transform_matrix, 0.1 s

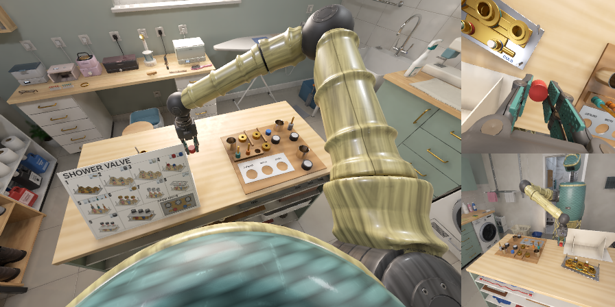R 693 6 1010, -1 -2 -100, 7 -100 2, 31. Base. Head -16 50. Camera 124 -22 1614, 61 -17 -77, -27 -96 0
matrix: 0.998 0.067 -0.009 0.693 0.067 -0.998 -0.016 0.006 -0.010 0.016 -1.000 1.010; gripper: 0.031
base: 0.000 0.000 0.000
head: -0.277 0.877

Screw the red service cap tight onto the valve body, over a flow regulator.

matrix: 0.967 0.257 -0.004 0.711 0.257 -0.966 -0.009 0.074 -0.007 0.008 -1.000 1.010; gripper: 0.021
